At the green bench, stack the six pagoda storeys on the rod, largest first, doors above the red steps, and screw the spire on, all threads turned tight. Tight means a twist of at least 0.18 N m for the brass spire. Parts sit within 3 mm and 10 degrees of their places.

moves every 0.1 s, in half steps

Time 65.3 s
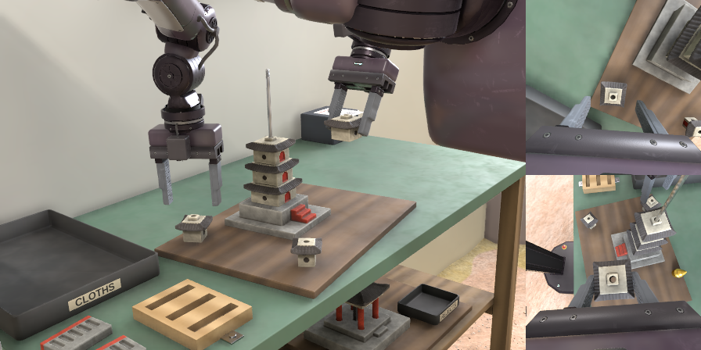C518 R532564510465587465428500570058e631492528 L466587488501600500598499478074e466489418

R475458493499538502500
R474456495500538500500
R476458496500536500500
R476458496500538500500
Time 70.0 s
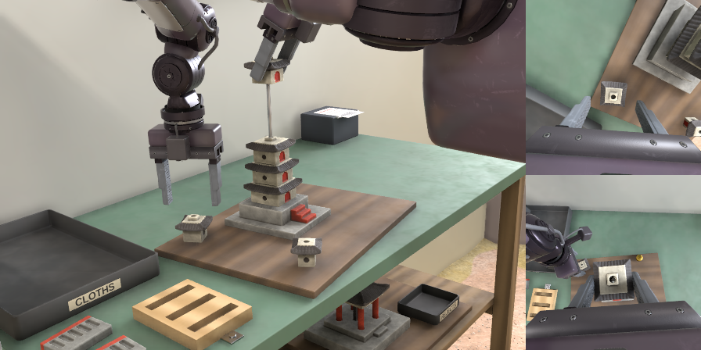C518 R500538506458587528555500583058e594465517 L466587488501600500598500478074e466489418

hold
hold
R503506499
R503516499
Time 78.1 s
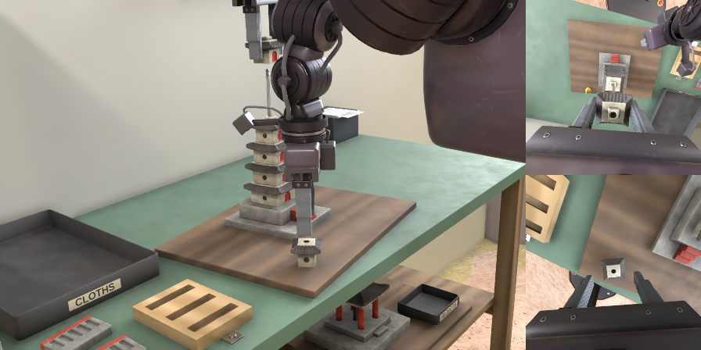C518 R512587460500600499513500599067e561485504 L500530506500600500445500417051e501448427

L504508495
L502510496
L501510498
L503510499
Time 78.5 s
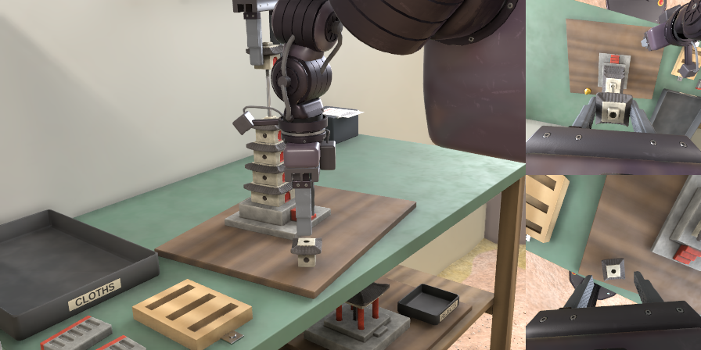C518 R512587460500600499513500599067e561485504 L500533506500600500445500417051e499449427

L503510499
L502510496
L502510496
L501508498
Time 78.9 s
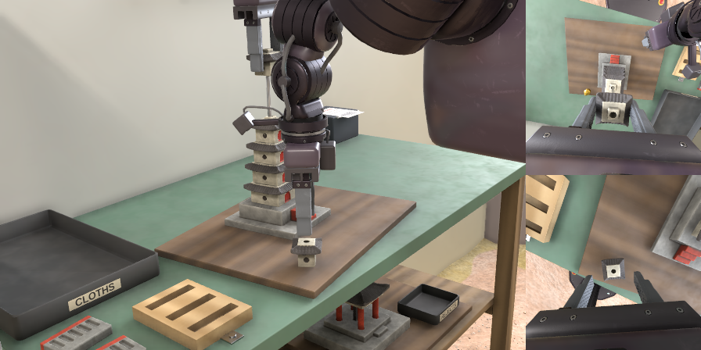C518 R512587460500600499513500599067e561485504 L500535506500600500445500417051e498450428

L503508499
L503510497
L503510497
L501510498
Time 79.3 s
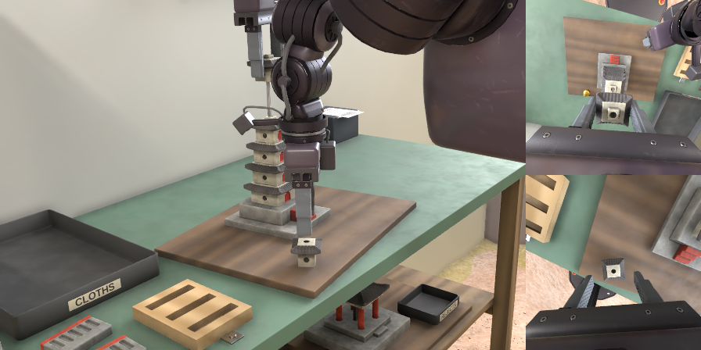C518 R512587460500600499513500599067e561485504 L500538506500600500445500417051e498451428

L501508498
L501498498
hold
L503498499
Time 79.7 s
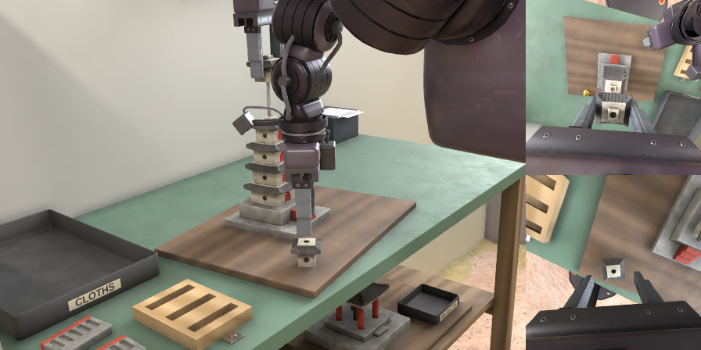C518 R512587460500600499513501599067e561485504 L500538506500600500445500417051e497451428

hold
hold
hold
L501494498
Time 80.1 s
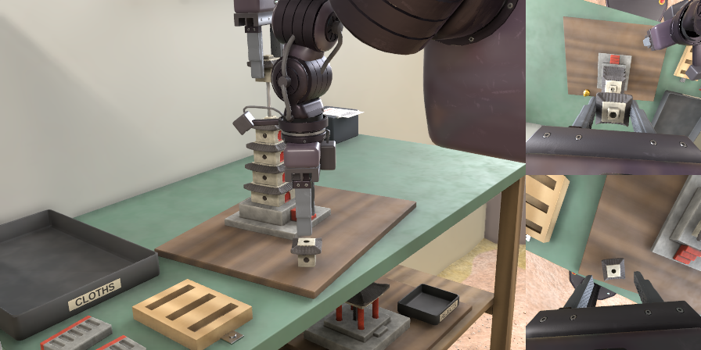C518 R512587460500600500513500599067e561485504 L500538506500600500445500417051e497451428

L501490498
hold
hold
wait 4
L503500499
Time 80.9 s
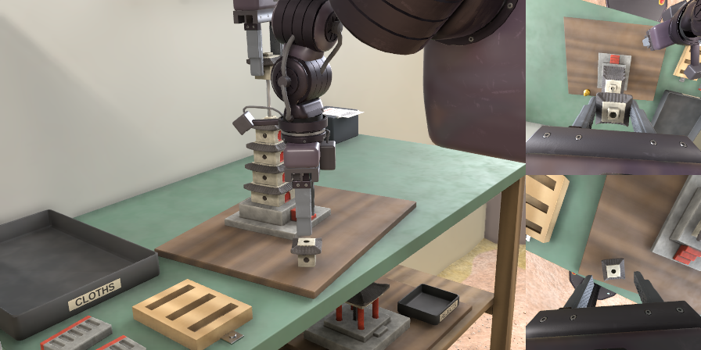C518 R512587460500600499513500599067e561485504 L500537506500600500445500417051e498451428

L503504499
L503508499
L503508499
L501506498
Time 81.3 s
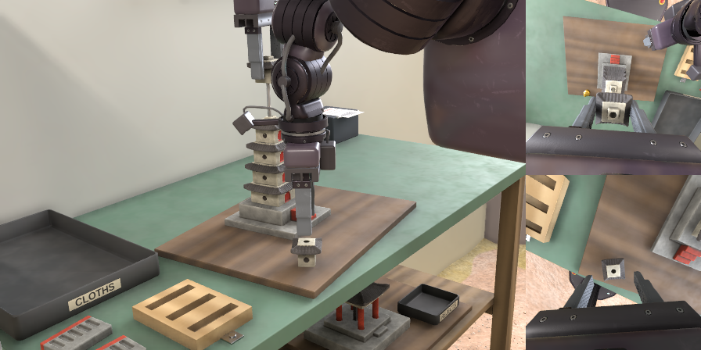C518 R512587460500600499513500599067e561485504 L500538506500600500445500417051e497452429

hold
L503500497
hold
hold
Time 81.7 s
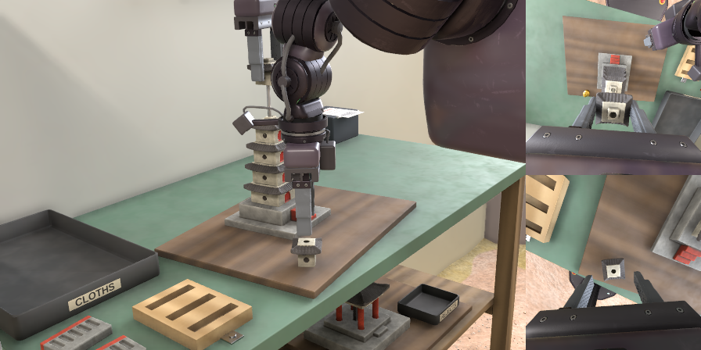C518 R512587460500600499513500599067e561485504 L500539506500600500445500417051e497452429

L501510498
L501526498
L501544498
L501554498
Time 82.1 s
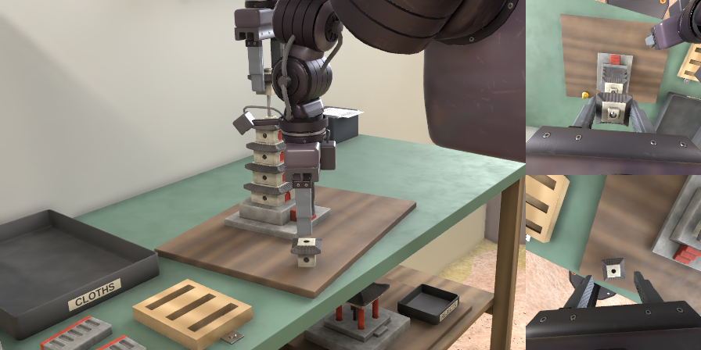C518 R512587460500600499513500599067e561485504 L500545506500600500444500417051e495455430

L502548496
L503530497
L503512497
hold
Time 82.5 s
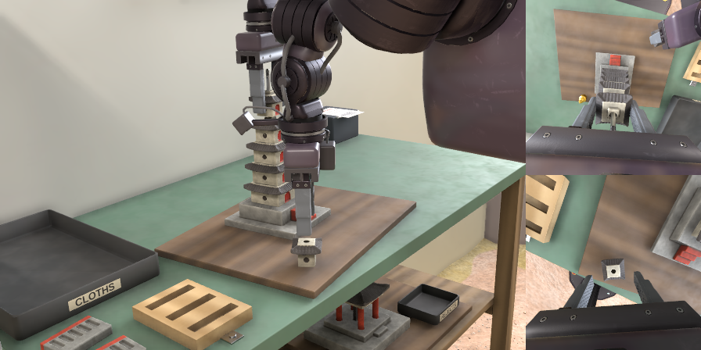C518 R512587460500600499513501599067e561485504 L500552506500600500445500417051e493458432

hold
hold
hold
L501502498
L500508500499498502500
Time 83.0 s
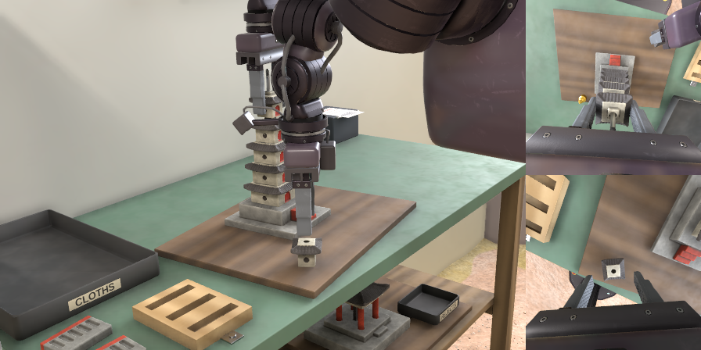C518 R512587460500600500513500599067e561485504 L500553506500600500445500417051e493458432

L500510500
L503508499
hold
L502502496
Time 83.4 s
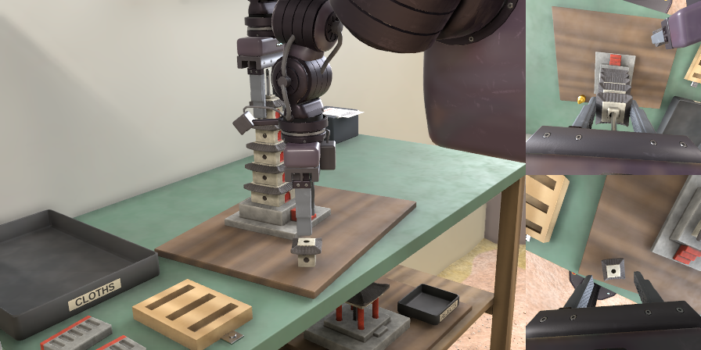C518 R512587460500600500513500599067e561485504 L500554506500600500445500416051e493459433

hold
hold
R500508500
R500520500
R503534499
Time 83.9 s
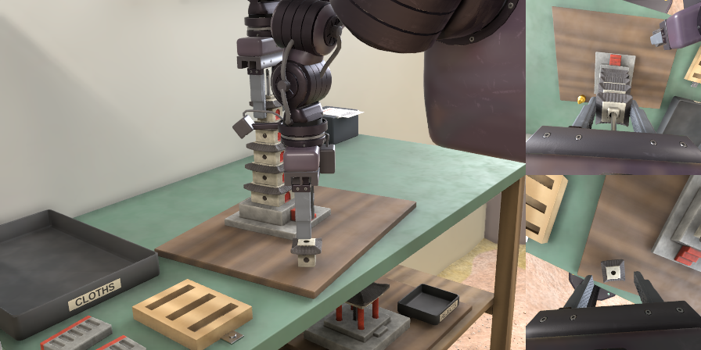C518 R512589460500600499513500599067e561486504 L500554506500600500445500416051e493459433

R501542498502500501500
R501542498
R502536501
R501526498
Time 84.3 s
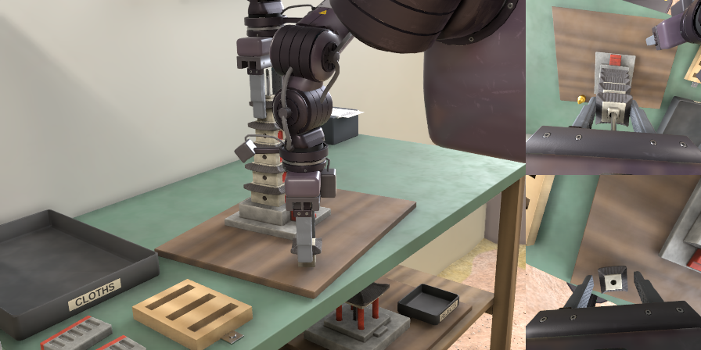C518 R512598460500600500513500599067e559492503 L500554506500600500445500416051e493459433

R501518498
hold
hold
R502498501500500500475 L501502498498500499518
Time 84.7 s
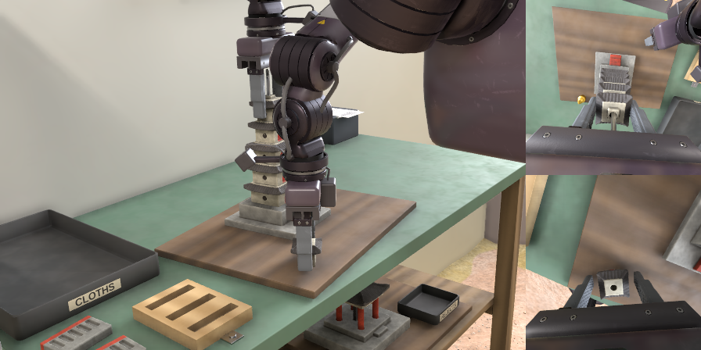C518 R512601460500600500513500599067e559494503 L500554506500600500445500416051e493459433

hold
hold
hold
hold
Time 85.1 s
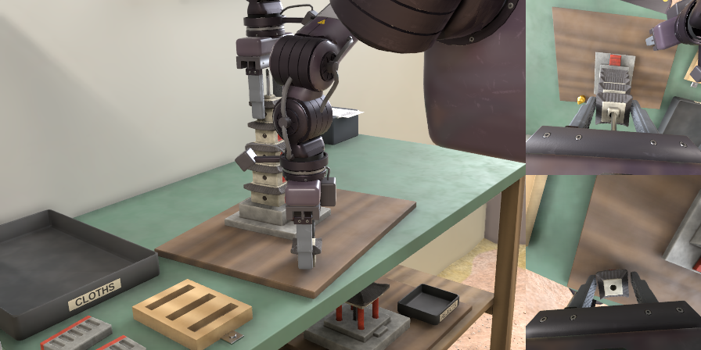C518 R512601460500600500513500599049e559494503 L500555506500600499445500416064e493460433

hold
R501498498500500500495
hold
hold
hold
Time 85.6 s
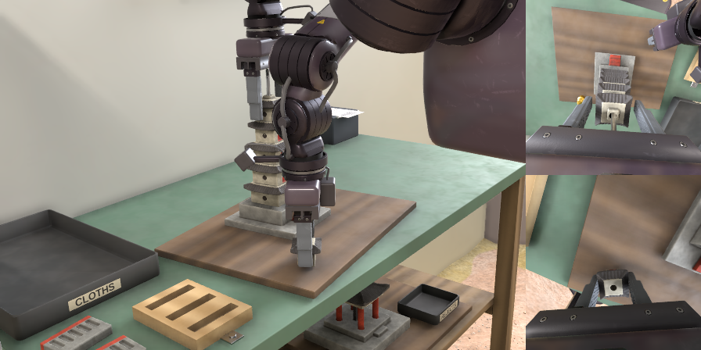C518 R512601460500600500513500599044e559494503 L500555506500600499445499416069e493460433

L503488499
L503472499
L503452497
L502434496
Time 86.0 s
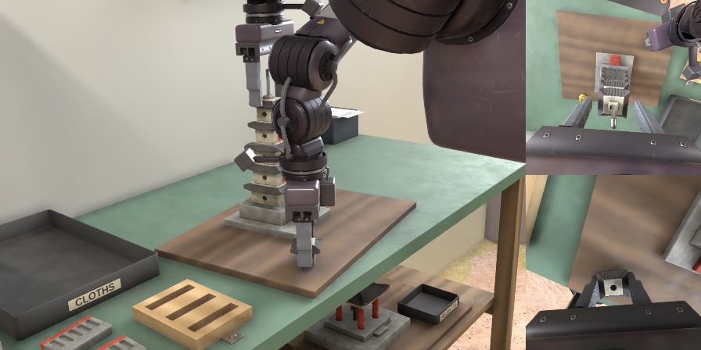C518 R512601460500600500513500599044e559494503 L500547506500600499445499416069e494457432

L501426498502498501500
L503428499500494500500
R503500499 L503446499500480500500
L503466499500464500500
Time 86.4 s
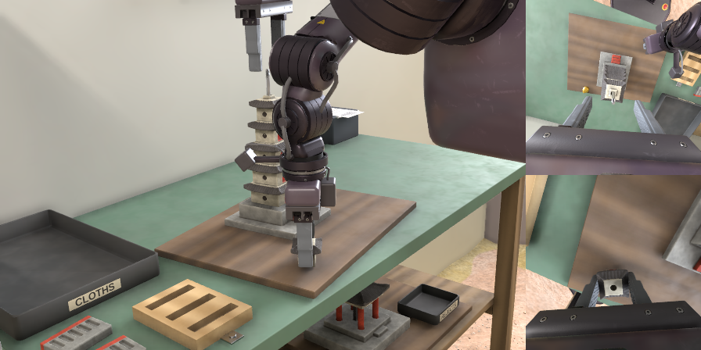C518 R512601460500600500513500599044e559494503 L500534506500600500455500411069e498451429

L501482498500438500500e503506508
L502494496498418499500e497512512
L501498494498430499500
L498498490500452500500
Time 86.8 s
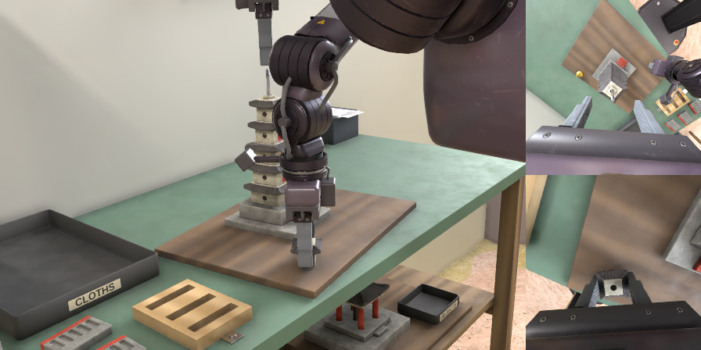C518 R512601460500600500513500599044e559494503 L500532506501600499504499400069e496453429

L494496480501462498500e484500486
R501496498 L488496468500464496500e475496473
R501486498 L475492447501464492500e448498450
R500472500500498500500 L466490428504464486500e426502425
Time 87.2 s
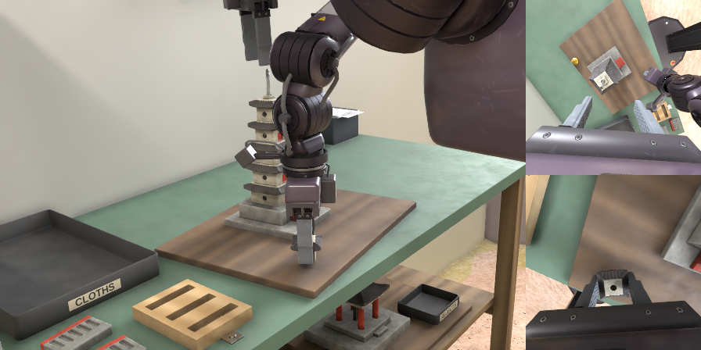C518 R512599460500600500513500599044e559493503 L496531497505600501532499405069e489452422

R499448508500492500500e513462506 L459488414507466485500e421510406
R497428516500484500500e520446509 L457492411507466485500e427518398
R493414530500474500500 L461508419507466485500
R492408542500466500500 L469530432508466486500
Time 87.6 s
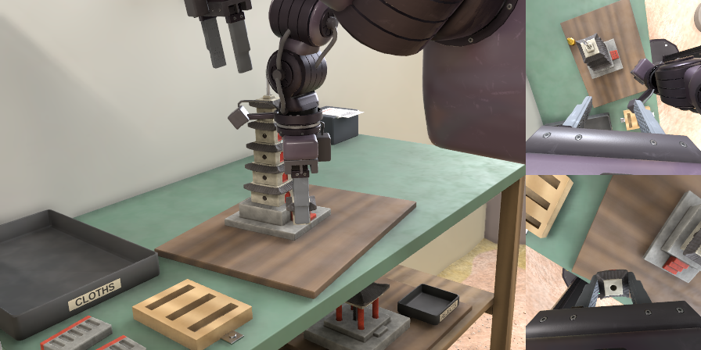C518 R510583465500600500497500600044e563482505 L486532479515598510556500417069e472456399

R491406549500464500500 L474560445508466488500
R491406551500462500500e533434499 L478580455509466489500
R489406550500462500500 L480588461509466489500
R490406548500462500500 L480588461511466490500
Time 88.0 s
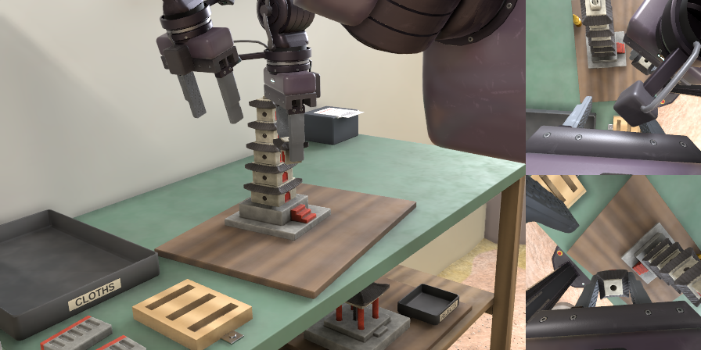C518 R507562476500600500469500595044e571468506 L480550469520596522576499435069e461470381

R491406549500462500500 L480590461513466490500
R491406549501462498500 L480588461513468490500
R491406549500464500500 L482578466511470494500
R491410549502464501500e516452468 L484564471511476496500
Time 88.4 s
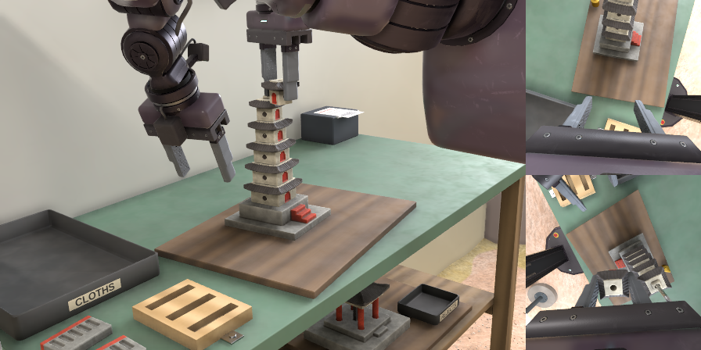C518 R504541487500600499443500582044e577457503 L476568461519592535589499455069e458485365

R491420555502462501500e508456462 L492540483506484496500
R489434559500462500500 L497516492503492499500
R489456554500462500500 L501504498
R491478544500462500500
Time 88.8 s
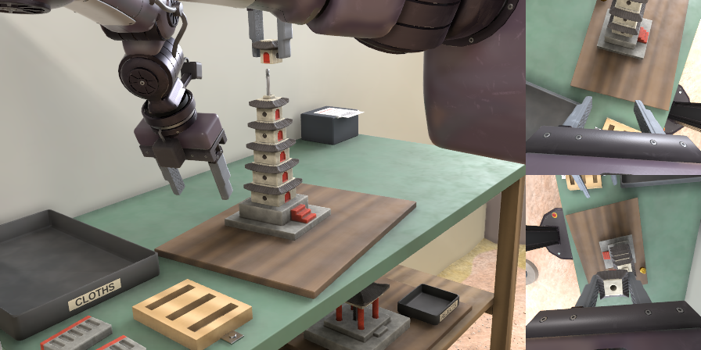C518 R502529499500600499422500563044e579450496 L475572459518591538591499459069e459489360

R495492531502462501500 L503498499
R499496517502458501500
R501498507500436500500
R503498503500412500500
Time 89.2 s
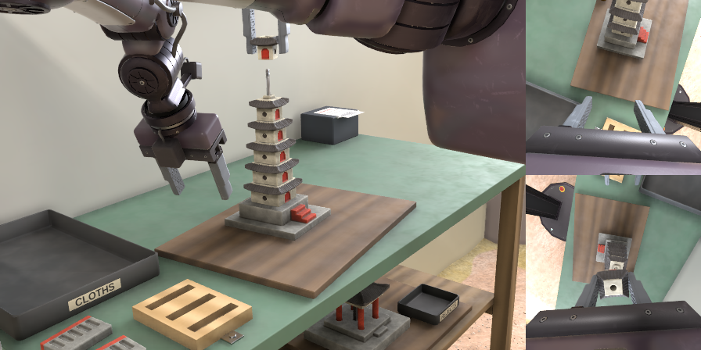C518 R500528503500600500403501524044e578448493 L475572459518591538591499459069e459489360

R504500502502400501500e501480474
R504500500499398502500
R504498500499398502500
R503498499500404500500
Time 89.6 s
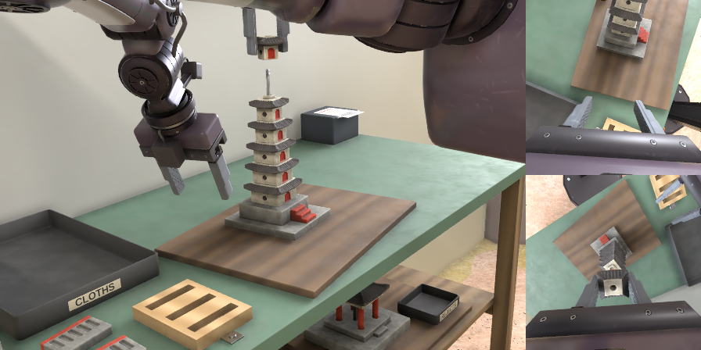C518 R501528503500600500414500449044e579443488 L475572459518591538591499459069e459489360

R503500499500426500500
R503500503499448502500e495502498
R502502510499460502500e490510507
R501506513500468500500e487514510
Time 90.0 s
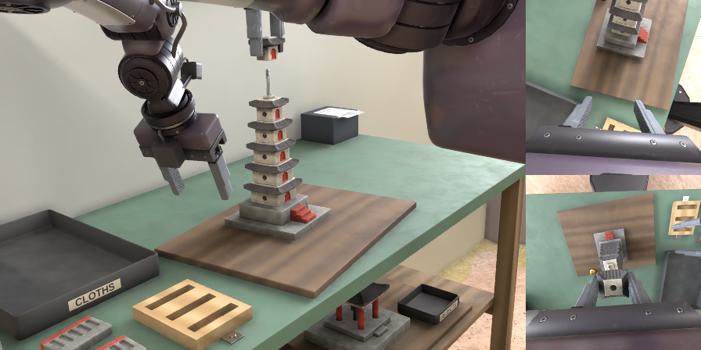C518 R500529504500600499440500420044e579443487 L475572459518591538591499459069e459489360

R501506513502482501500
R501504507
R504500502500500500500
hold
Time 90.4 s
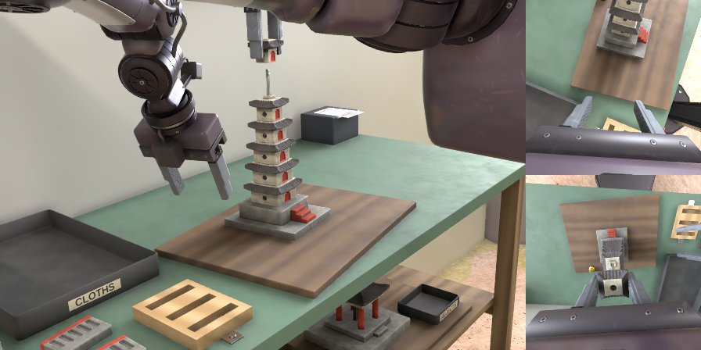C518 R500530506500600500444500417044e578444487 L475572459518591538591499459069e459489360

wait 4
R503498499
L504498502
hold
hold
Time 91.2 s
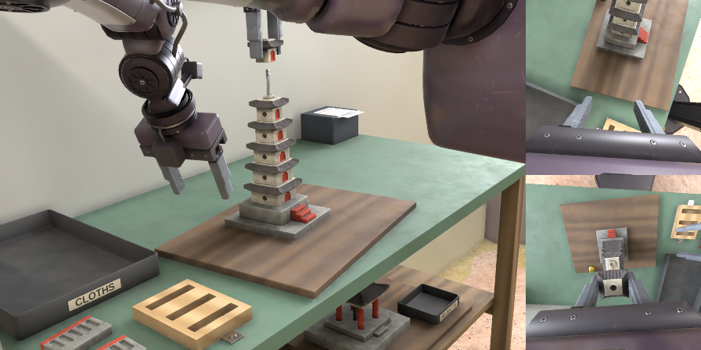C518 R500530506500600500444500417044e578444487 L475572459518591538591499459069e459489361

hold
R504502500
R504506500500498500500
R506508501
R506510501
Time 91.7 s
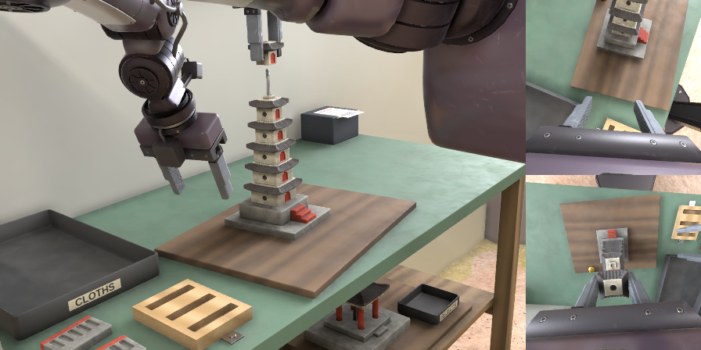C518 R500531506500600500445500416044e578444488 L475572459518591538591499459069e459489361

R504510500e494512513
R503510499e492514514
R504510500e492514512
R504510500
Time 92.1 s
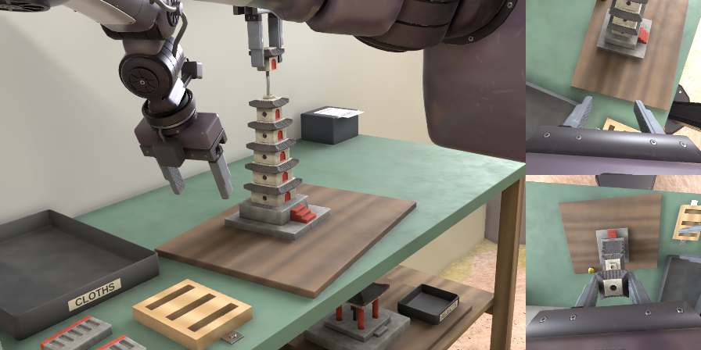C518 R500534506500600500445500417044e578446490 L475572460518591538591499459069e459489361

R503510499
R503508499
R505508498
R505510498
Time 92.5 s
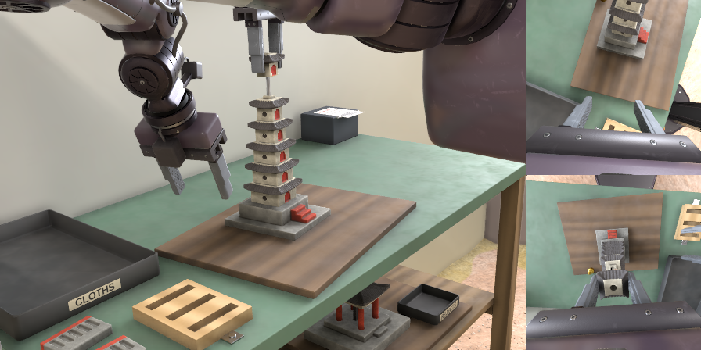C518 R500536506500600500445500416044e577447491 L475572459518591538591499459069e459489361

R504510500
R502510501
R502510501
R504510500
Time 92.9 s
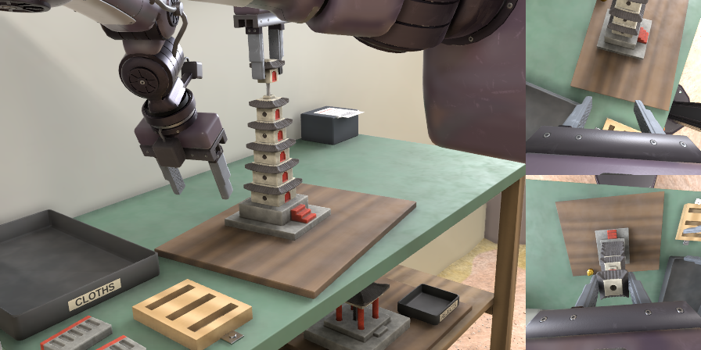C518 R500539506500600500445500417044e577448492 L475572459518591538591499459069e459489361

R504510500
R504508500
R504508500
R503510499
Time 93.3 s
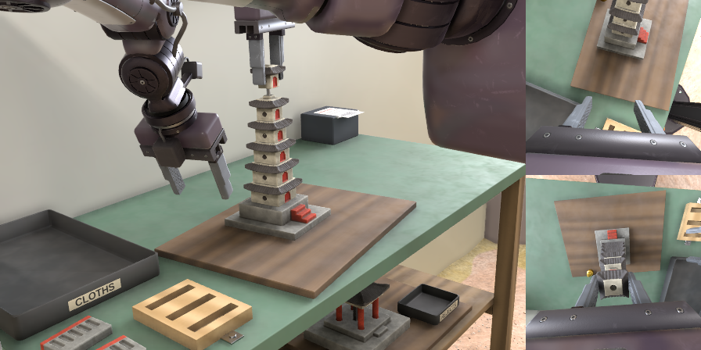C518 R500541506500600500445500417044e576449493 L475572459518591538591499459069e459489361

R503510499
R504510500
R504510500
R504510500
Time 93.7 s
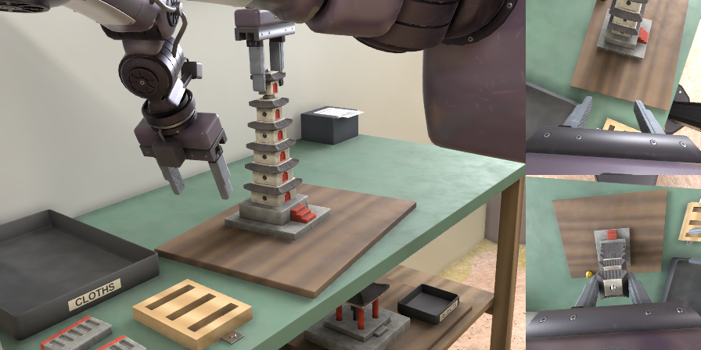C518 R500544506500600500445500416044e576450494 L475572459518591538591499459069e459489361

R503508499e493514510
R503508499e492516512
R503508499e494514508
hold
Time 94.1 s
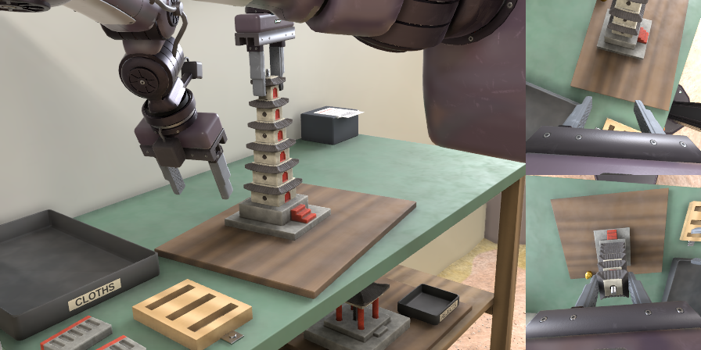C518 R500545506500600500445500417044e575452496 L475572459518591538591499459069e459489361

hold
R504498500
hold
hold
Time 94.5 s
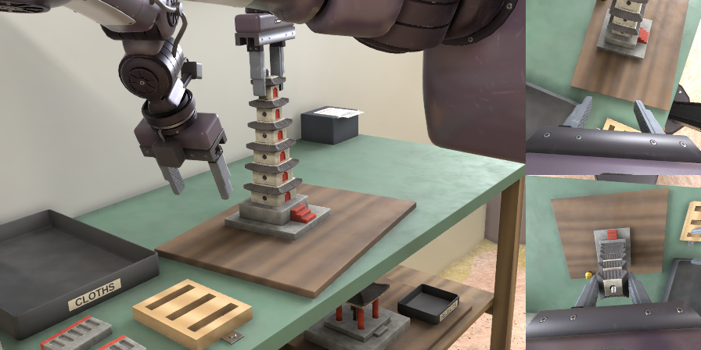C518 R500545506500600500445500417044e576452496 L475572460518591538591499459069e459489361

R503498499
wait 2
R504500500500500500518 L510504513503502499504
L516510527503504499515
L528518550505508498500
